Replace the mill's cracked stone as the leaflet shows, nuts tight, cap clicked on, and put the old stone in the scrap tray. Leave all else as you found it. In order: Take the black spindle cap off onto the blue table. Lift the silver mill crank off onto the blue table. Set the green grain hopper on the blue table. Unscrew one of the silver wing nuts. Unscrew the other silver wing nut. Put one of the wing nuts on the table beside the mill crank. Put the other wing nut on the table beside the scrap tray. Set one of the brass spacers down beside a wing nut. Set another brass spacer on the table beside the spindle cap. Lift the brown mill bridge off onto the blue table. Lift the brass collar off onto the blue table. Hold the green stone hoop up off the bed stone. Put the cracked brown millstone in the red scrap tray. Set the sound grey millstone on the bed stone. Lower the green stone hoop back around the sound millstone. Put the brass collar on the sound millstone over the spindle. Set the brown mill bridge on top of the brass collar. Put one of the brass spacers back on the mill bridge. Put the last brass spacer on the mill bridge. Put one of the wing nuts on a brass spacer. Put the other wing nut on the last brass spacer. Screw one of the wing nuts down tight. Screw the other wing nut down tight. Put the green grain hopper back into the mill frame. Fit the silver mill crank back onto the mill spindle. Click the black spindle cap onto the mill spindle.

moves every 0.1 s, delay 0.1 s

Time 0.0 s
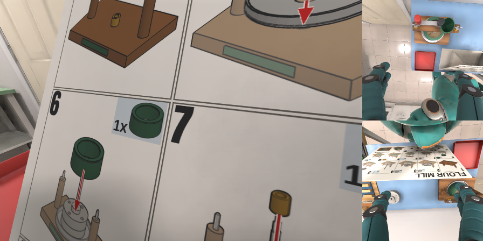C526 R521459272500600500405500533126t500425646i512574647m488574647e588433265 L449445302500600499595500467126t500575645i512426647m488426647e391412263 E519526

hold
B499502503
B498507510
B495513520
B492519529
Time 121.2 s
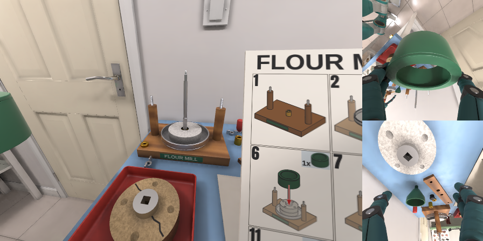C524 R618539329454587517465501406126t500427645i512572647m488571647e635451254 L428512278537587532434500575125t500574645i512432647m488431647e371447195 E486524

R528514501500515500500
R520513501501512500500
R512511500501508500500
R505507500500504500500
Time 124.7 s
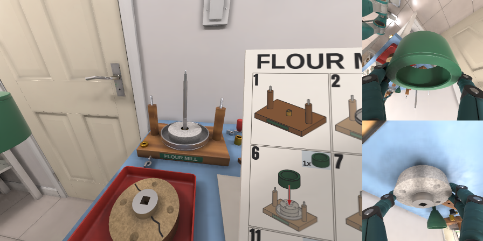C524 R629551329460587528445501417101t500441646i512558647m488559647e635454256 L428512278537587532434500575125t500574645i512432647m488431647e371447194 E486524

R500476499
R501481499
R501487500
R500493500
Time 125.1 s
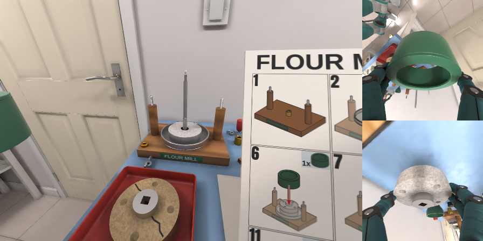C524 R629544329460587528445501417101t500441646i512559647m488559647e636452253 L428512278537587532434500575125t500574645i512432647m488431647e371447195 E486524

hold
hold
hold
R497491500500499500500
R492484501500497500500
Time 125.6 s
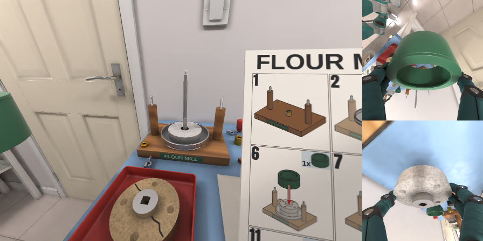C524 R629543329460587528445501417101t500441646i512558647m488559647e636451252 L428512278537587532434500575125t500574645i512432647m488431647e371447195 E486524

R480475502500494500500
R468471502500491500500
R459468503500489500500
R455469503500488501500
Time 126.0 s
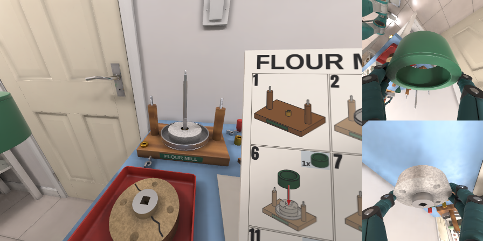C524 R619533330457587523454501411101t500441646i512559647m488559647e637449249 L428512278537587532434500575125t500574645i512432647m488431647e371447195 E486524

R452470504500488501500
R451471504500488500500
R450472504500488500500
R450473504500488501500
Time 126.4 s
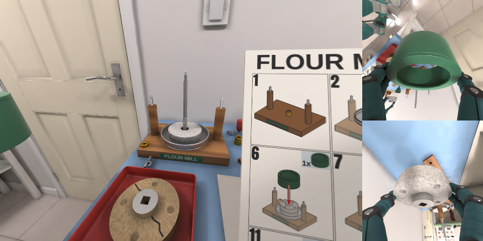C524 R598521332454588515470501405101t500441646i512558647m488559647e635447253 L428512278537587532434500575125t500574645i512432647m488431647e371447195 E486524

R450474504500488501500
R450474504500488500500
R450475504500488500500
R449475503500488501500
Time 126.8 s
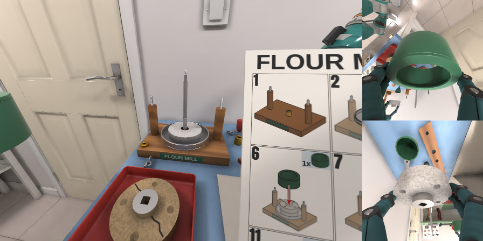C524 R577511333453588507487501401101t500441646i512558647m488559647e630446262 L428512278537587532434500575125t500574645i512432647m488431647e371447195 E486524

R450476503500489501500
R449476504500489500500e476489527
R449477504500488500500
R449477504500488501500
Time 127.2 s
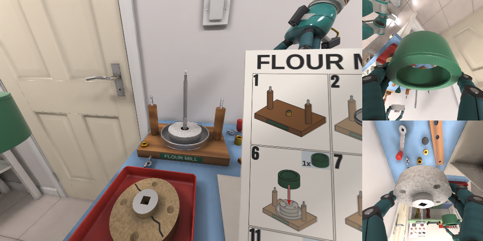C524 R555502334452588498505500400101t500441646i512558647m488559647e620442273 L428512278537587532434500575125t500574645i512432647m488431647e371447195 E486524

R449477504500488501500
R449478504501489500500
R448480504501489500500
R448481503500488501500e458493524
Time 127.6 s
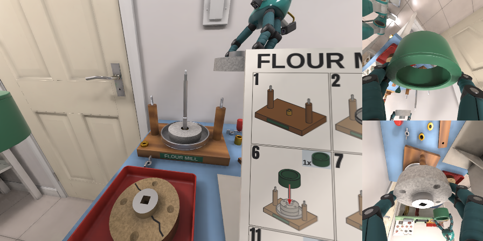C524 R533493336453588490522501402101t500441646i512558647m488559647e605439285 L428512278537587532434500575125t500574645i512432647m488431647e371447195 E486524

R448484504500488501500e456495522
R451488504501490500500e455498521
R460497503500492500500e463502516
R472501502500494501500e474503510
